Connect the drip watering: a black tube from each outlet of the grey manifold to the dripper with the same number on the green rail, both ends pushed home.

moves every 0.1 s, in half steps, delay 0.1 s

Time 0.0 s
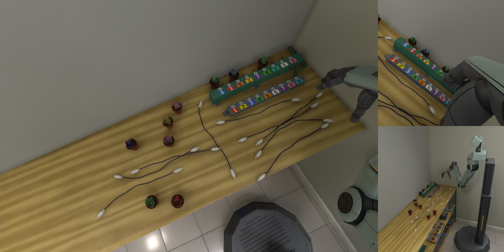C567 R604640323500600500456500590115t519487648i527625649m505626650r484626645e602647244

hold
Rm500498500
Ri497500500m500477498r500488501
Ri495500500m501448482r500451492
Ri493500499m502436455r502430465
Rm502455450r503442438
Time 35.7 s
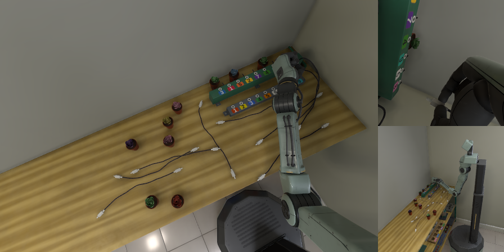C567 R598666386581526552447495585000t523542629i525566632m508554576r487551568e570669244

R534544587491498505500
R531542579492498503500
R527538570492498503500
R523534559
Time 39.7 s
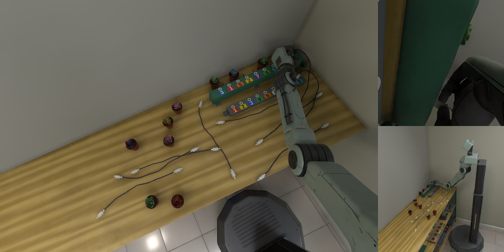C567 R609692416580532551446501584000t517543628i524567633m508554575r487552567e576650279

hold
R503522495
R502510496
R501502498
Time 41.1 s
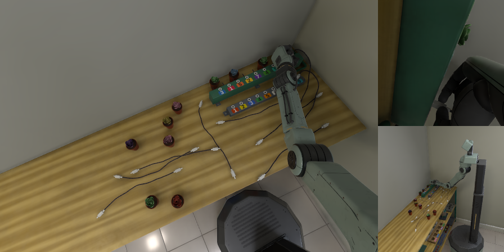C567 R609692416580533550446502584000t519541629i524568633m508554575r487552567e576650279

R490490493t501495500i500506500m500500501r500500501
R482482487499500502500t502491501i499511498m500499506r500498505
R477476478497500505500t503490501i499511498m500499507r500496508
R477470474494500508500t502495500i499506499m500500507r500497508
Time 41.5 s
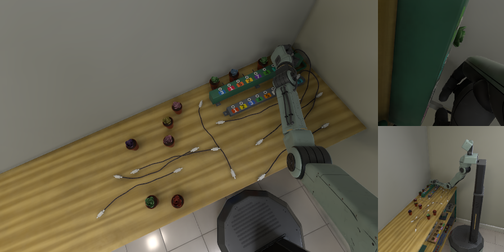C567 R607690415580534550446502584008t520537629i524574632m508553577r487552568e575652277

R483468470490500513500t501499499m500500507r500499506
R489466468486500520500t501502499m500500506r500500505
R492466461484498525500i500499500m500499505
R493464455480498528500
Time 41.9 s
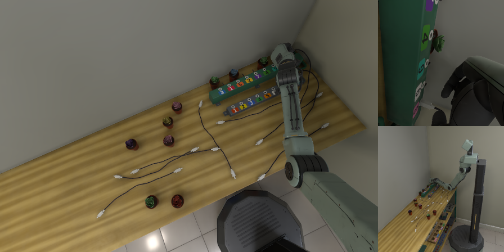C567 R603684408575546547446503584015t522532629i523580631m508553587r487549578e574656271

R497470450479500530500
R504476449479500530500
R510488445477500529500
R518498442477500529500
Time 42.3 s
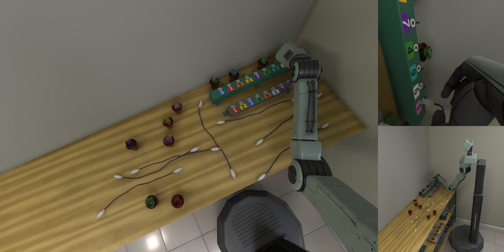C567 R601678397562567541443503582013t522533628i523579631m508552589r487549579e577658268

R522506440479500530500
R526510439478500532500
R526512439477500531500
R528514440477500531500
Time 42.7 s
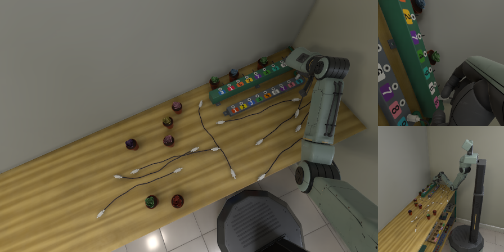C567 R604679383545584530442502581013t522533628i523579631m508552589r487549579e583659266

R528514440477500531500
R528512440477500531500
R526514439477500529500
R526516439477500529500
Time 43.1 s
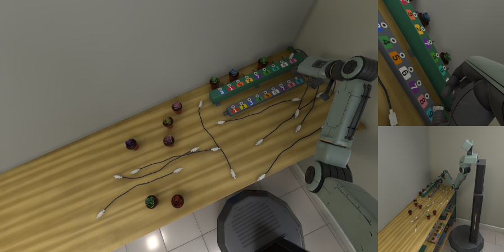C567 R609682370524596516440502580013t522533628i523579631m508552589r487549579e590658265

R526520441477500531500
R526526441477500531500
R522532444477500529500
R518534447481502526500
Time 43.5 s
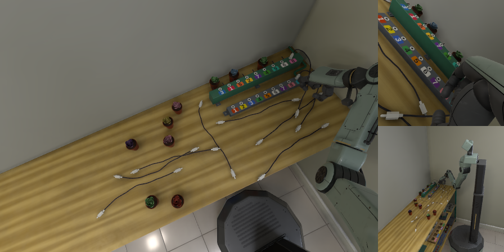C567 R613687356502600500438501579013t522533628i523579631m508552589r487549579e597657263

R514530456485502522500
R509528467488500516500
R505520480490498513500
R503514488491498509500
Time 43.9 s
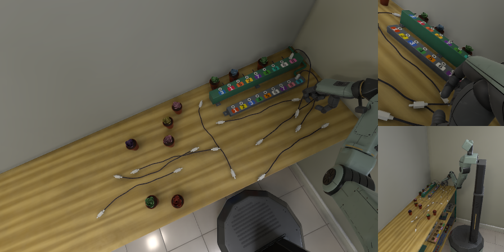C567 R615693346485598489439499579013t522533628i523579631m508552589r487549579e601657260

R502506492
R500502496497500501500
hold
hold
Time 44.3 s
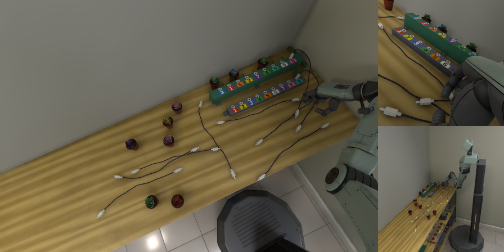C567 R615695344481597485438500578013t522533628i523579631m508552589r487549579e603657261

R498504504501496498500
R497506507504490497500
R494506508504484497500
R493506510506482496500
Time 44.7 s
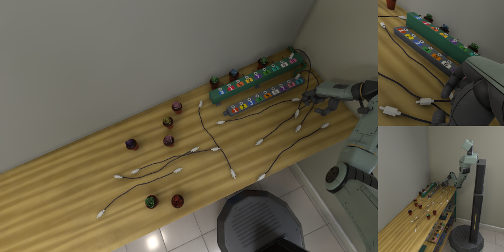C567 R615696344482597485435500576013t522533628i523579631m508552589r487549579e603656262

R490510513507476494500
R488512516507470494500
R487512518510466494500
R487512518510466494500
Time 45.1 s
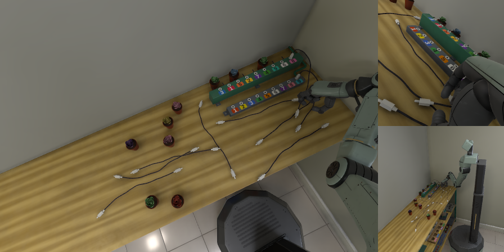C567 R613698347488598487422499563013t522533628i523579631m508552589r487549579e603653266

R486514516508468493500
R488512516507468494500
R490510513506474496500
R493506510504480497500
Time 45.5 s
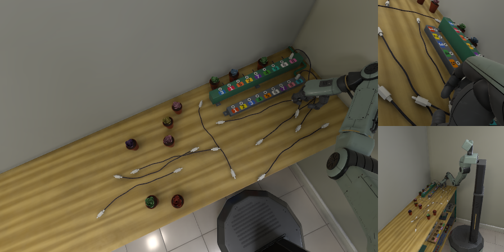C567 R611701351496600491409500541013t522533628i523579631m508552589r487549579e603649273

R495506506503486499500
R497502505502490501500
R499502502500494500500
hold
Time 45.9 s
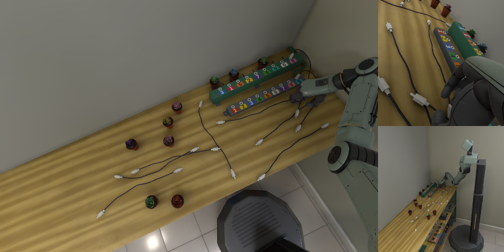C567 R610702353498600493404500529013t522533628i523579631m508552589r487549579e603646276

hold
hold
R495502496505500503500
R494504490513498506500
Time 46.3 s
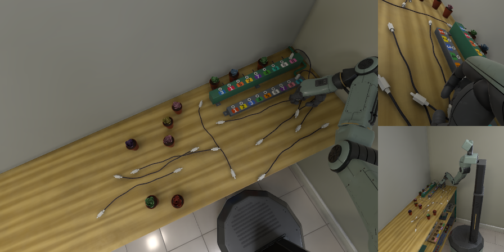C567 R609702353498600493404500528013t522533628i523579631m508552589r487549579e603645277

R492506483516496508500
R492508481518496509500
R489510477521494512500
R489512477523492513500
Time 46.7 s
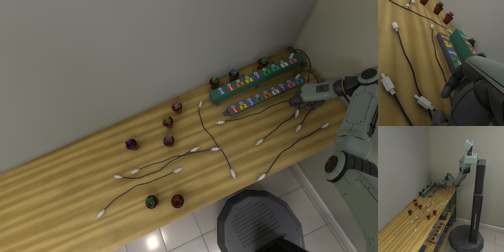C567 R607704350492599506404490525013t522533628i523579631m508552589r487549579e602651270

R491516482517494510500
R493518488512496508500i500498499
R496520494505496504500t500504500i501494499
R499522497i501495500
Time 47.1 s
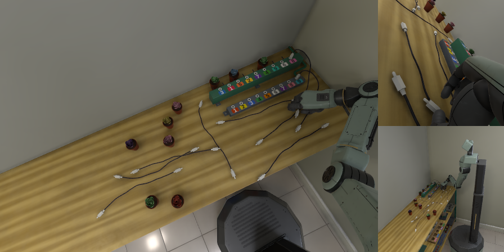C567 R605707347484597518404481519012t522534628i523578631m508552589r487549579e601656263

R500512500500498500500t500504500i501495500
Ri500495500
Rt500502500i500495500
Rt500502500i501495500
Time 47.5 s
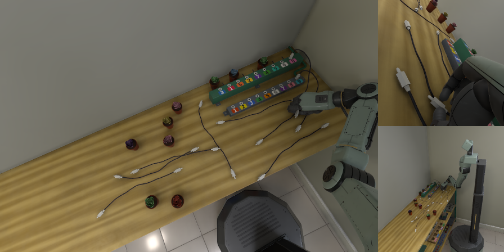C567 R605710347484597518404481518005t523538629i524571630m508552589r487549579e601656263

Rt500503500i501495500
Rt500504500i501495500
Rt500502499i500498499
Rt500503498i500498498m500500498r500500499
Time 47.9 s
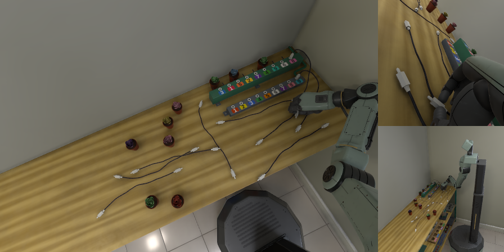C567 R605709347484597517404481518001t522540629i525567631m508552589r487549579e601656263

Rt500505498i500495498m500500497r500500498
R500502500r500500497
R500500500i501495498m500500498
R500496500502502501500t501506498i501495497m500500498r500500498
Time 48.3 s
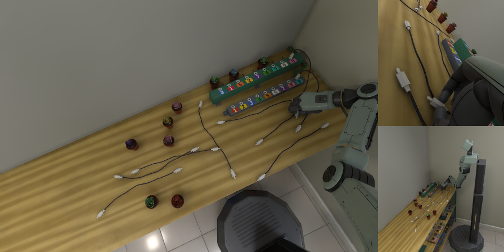C567 R605710347484597517404481518000t522540629i525566631m508552587r487549577e601656263

R500490500503504499500i501494497
R500478500504504497500t501507497i501493496
R498466504506504496500t501508497m500500499r500500499
R498458514511508492500i502492496
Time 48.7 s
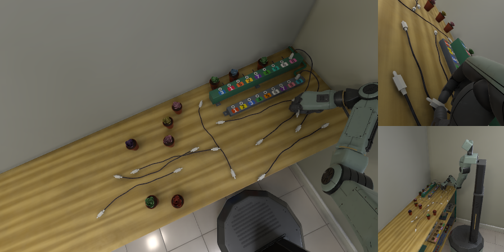C567 R605706347485597520404481520000t522541629i525566631m508552585r487549576e600657261

R497456525515512487500t502509496i502491495m500500499
R495456533519514483500
R495458535523516480500
R495462535525518479500t501510495i501490494m500500499r500501499
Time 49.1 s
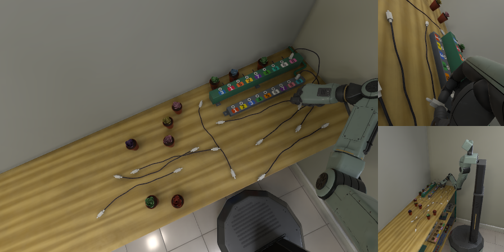C567 R605696354499594533404489527000t522541629i525566631m508552584r487549575e597660258

R495464533527520480500
R495464533527520480500t502512495i503489494m500501498r500501498
R495466533525520479500t502512494i503488493
R494470537525518479500
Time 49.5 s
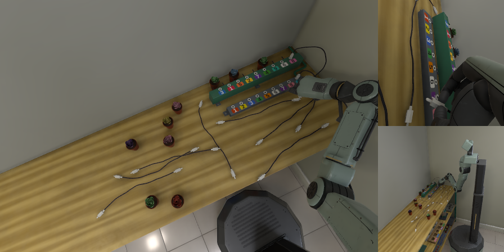C567 R605688362519585549408497540000t522541629i527566631m509553582r487550573e590664252

R495476538525518479500t501513494i499487492
R495484538527520480500
R495492539527520480500t502514492i497487491m500500499r500500499
R494500541525518479500t503516491
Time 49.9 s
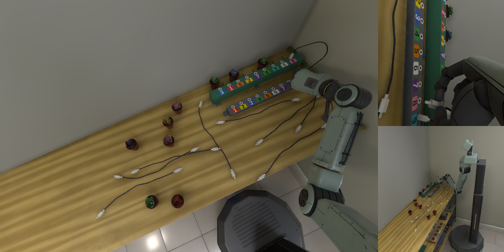C567 R605682371539570560415502553000t521541630i532564631m509553582r487550573e584667248

R495504544525518479500
R495510544525520479500t504516491i501485490m500500499
R496512542525520479500
R495516539525518479500t504517491i502484490r500500499
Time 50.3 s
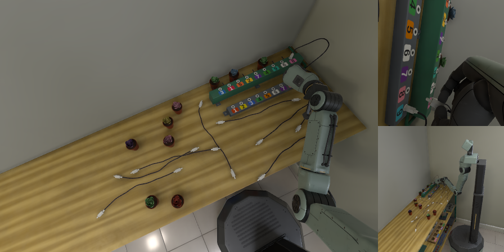C567 R605682381558551563425504566000t522542629i526566631m509553581r487550572e579669245

R495526535522514482500i502483489m500500499
R495538524515510487500t504518490
R498544514510506494500
R499542506t504519490i504482488m500500499r500501499
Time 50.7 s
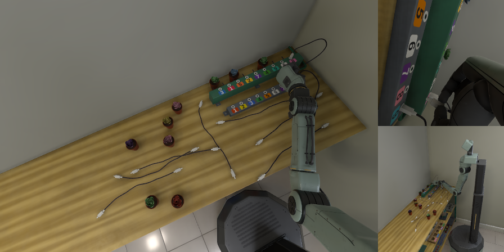C567 R605687387569535563432502573000t522542629i525566632m509553580r487550571e576669245

R499532502501500498500
R500518500t504520489i504481487
hold
Rt504521488i504480486m500500499r500500499
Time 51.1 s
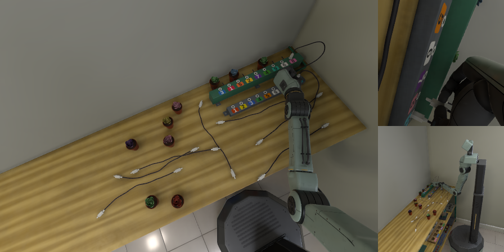C567 R605693388570533563433502574000t522542629i525566632m509553579r487551570e575669245

hold
Rt504522487i504479485
hold
Rt505523486i505478484m500501499r500500499
hold
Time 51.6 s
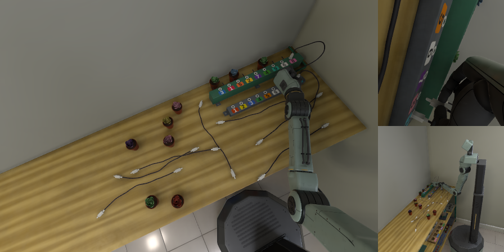C567 R605693388570533563432502574000t522542629i525566632m509553578r487551569e575669245

hold
Rt505525485i506477483m500500499r500501499
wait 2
R501510498
R501518498
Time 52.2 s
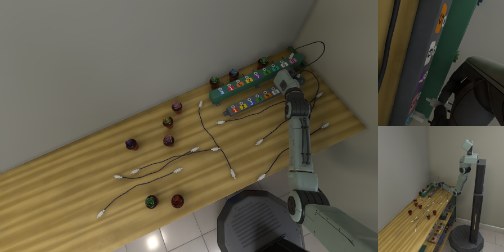C567 R605693388570533563432502574000t523542629i525566631m509554576r487552568e576669245

R500518500
R500514500
R500514500
R500512500
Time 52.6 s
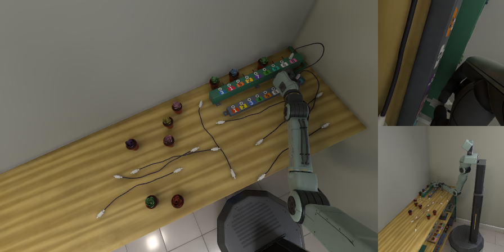C567 R605697388570533563433502574000t523542629i525566631m509554576r487552568e576669245

hold
hold
R500514496
R499520493
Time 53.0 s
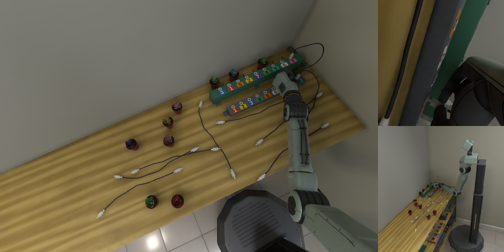C567 R605697388570533563432502574000t523542629i525566631m509554576r487552568e576669245

R499524493
R500528491
R502532492
R502538492
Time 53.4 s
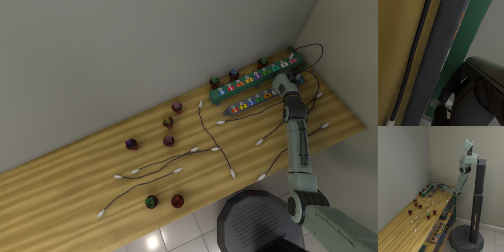C567 R605698387570532564432501574000t522542629i525566632m509554576r487552568e575669245

R504536491t504524485
R504540491
R504540491
hold
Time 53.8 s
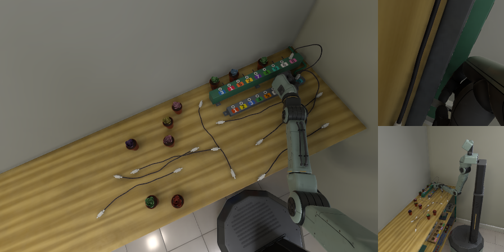C567 R604700387570532564432500574000t520543628i524567632m509554576r487552568e575669245

hold
R503524495
R501512498
R501502498
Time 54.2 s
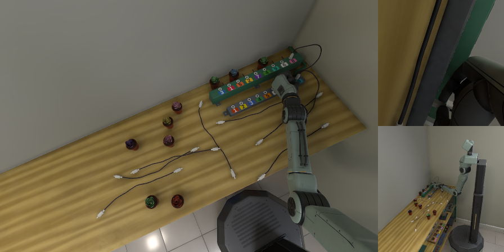C567 R604700387570532564432501574000t519543628i524567632m509554576r487552568e575669245

R501494498
R501494498
hold
hold
R501498498t503513493i503486492
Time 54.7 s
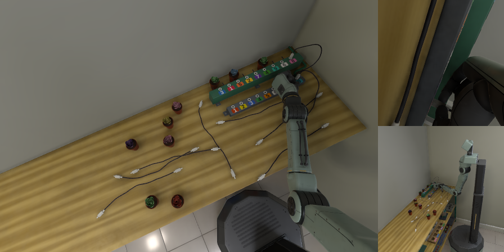C567 R604700387570533563433502574000t520543629i524567632m509554576r487552568e575669245

R501500498t499500500i500499500
Rt500499500i500501500
hold
R502500501t500499500i500501500
R500498500t500498500i500501500
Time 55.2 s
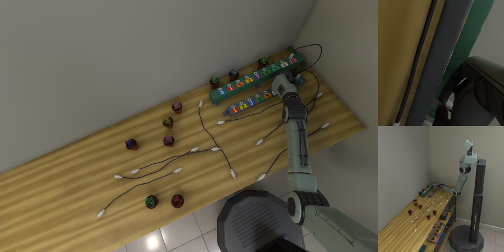C567 R604700387570533563433502574000t520542629i524569632m509554576r487552568e575669245

R493490492t500494500i499505499m500500501r500500501
R483482485t501491500i498510498m500499506r500498505
R477474478496500503500t502491500i499510498m499500507r500497508
R475464473494500508500t501496500i499506499m499500507r500497508
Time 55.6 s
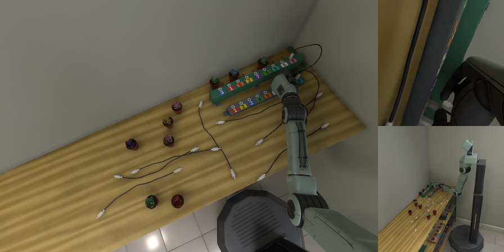C567 R602697385570534563432502574011t521535629i523576631m509553580r487550571e575670243

R472454465489502515500t501500500m500500507r500499506
R470442460483504521500m500499506r500500504
R470438457479504526500
R468440452477502529500i500499500
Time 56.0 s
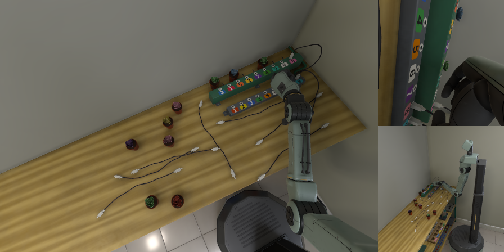C567 R596686376565548558433501575014t522533629i523580630m508553589r487549579e573671238

R468452450477502529500r500500501
R469466448476504528500
R473482445476504528500
R475494444477504529500
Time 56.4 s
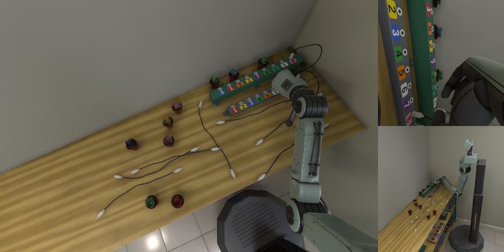C567 R588678364554570547435499576013t522533629i523579630m508552589r487549580e573671239

R475504444477504529500
R475510444476502528500
R478514443475502530500
R478514443475504530500
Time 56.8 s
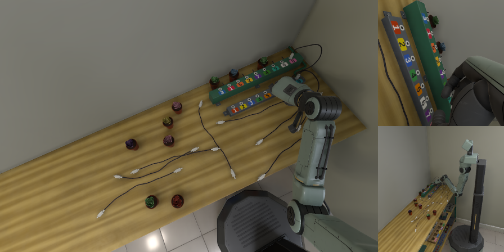C567 R582680351537587533436498577013t522533629i523579630m508552589r487549580e574671238

R477512445476504528500
R477512445476504528500
R478516443475502530500
R478518443475502530500
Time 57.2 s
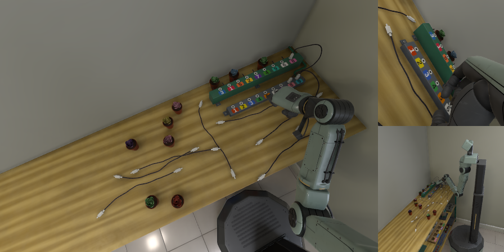C567 R576683338518597516439498579013t522533629i523579630m508552589r487549580e575671236

R475526444476504528500
R477538445477504529500
R477548450478502527500
R481552456480502524500
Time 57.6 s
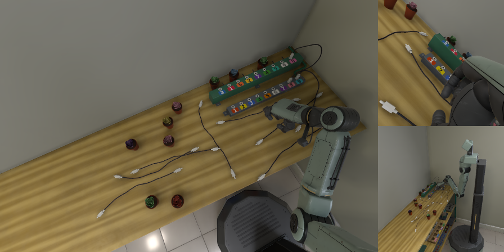C567 R570690325497600499440499580013t522533629i523579630m508552589r487549580e576672231

R485548466484502519500
R489542477488502516500
R491534482490502511500
R493526486492500507500
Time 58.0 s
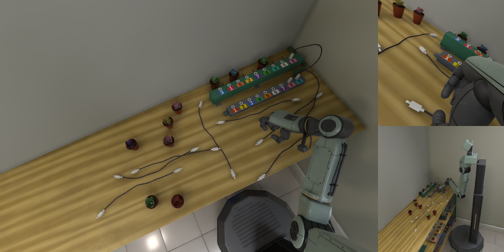C567 R566700318483598488442500581013t522533629i523579630m508552589r487549580e575673225

R497514492
hold
hold
hold
R485510495
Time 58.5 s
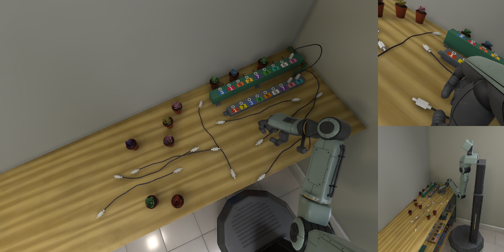C567 R565702316481597486441500581013t522533629i523579630m508552589r487549580e575673224

R472522489500502500500
R471528486
R476528489t500501500i500498500
R487528494t500505500i501495500
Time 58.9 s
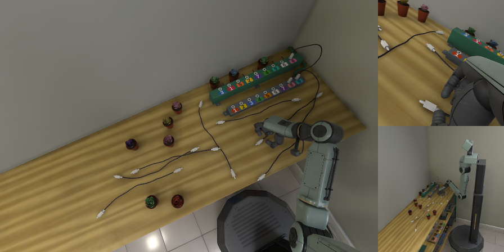C567 R561706314481597486442501581013t522533629i523579630m508552589r487549580e573674220

R495524497
R498512499i501495500
Ri500495500
Rt500501500i500495500
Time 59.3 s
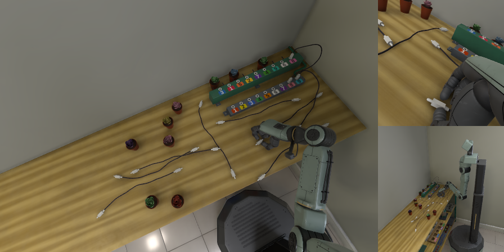C567 R559711313481597486442500582006t522538629i524574630m508552589r487549580e572674218

Rt500502500i500495500
Rt500503500i501495500
Rt500504500i501495500
Rt500499500i500499500
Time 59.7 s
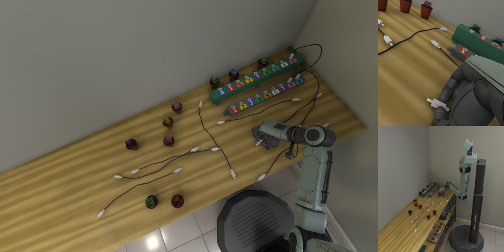C567 R559711313481597486442500582002t522540629i524568631m508552589r487549580e572674218

Rt500503498i500497498m500500499r500500499
Rm500500498r500500498
Rt501505498i501496498m500500497r500500497
hold
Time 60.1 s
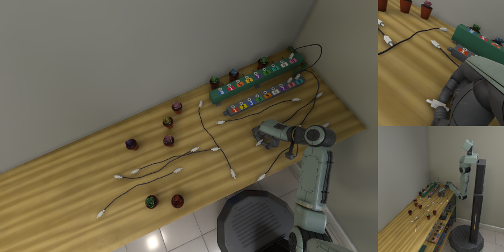C567 R559711313481597486442500582000t522540628i525567630m508553588r487549579e572674218

Rr500500498
R499494502t501505498i501495498m500500499
R499488502501502498500m500500499
R499480502504502497500t501506498i501494497r500500499
